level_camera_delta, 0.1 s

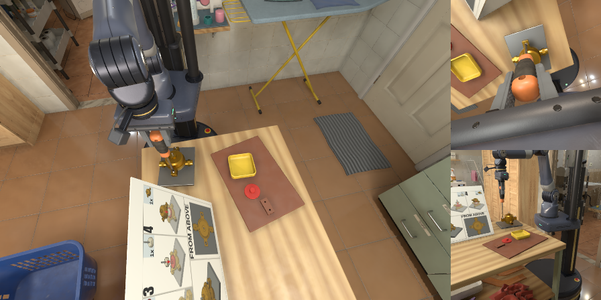R -164 421 294, 0 100 2, -100 0 -6, 31. Base. Camera 1507, 0 84 54, 100 0 0

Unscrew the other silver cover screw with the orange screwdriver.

R500495500500526500490
